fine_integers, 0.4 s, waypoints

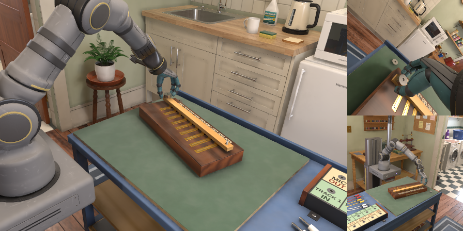R 591 99 91, -1 -1 -100, 99 -14 -1, 35, tips 12 16 104, 20 63 105, 6 63 105. Base. Camera -71 -576 540, 63 60 -49, 71 -70 5
59054,9929,9056,-23689,-20612,222,3463,1214,1570,10435,1976,6294,10529,572,6293,10537,0,0,0

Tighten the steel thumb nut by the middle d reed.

59221,9858,9082,-10747,-29566,121,3265,1270,1811,10435,1974,6041,10530,573,6039,10539,-1,-8,-1
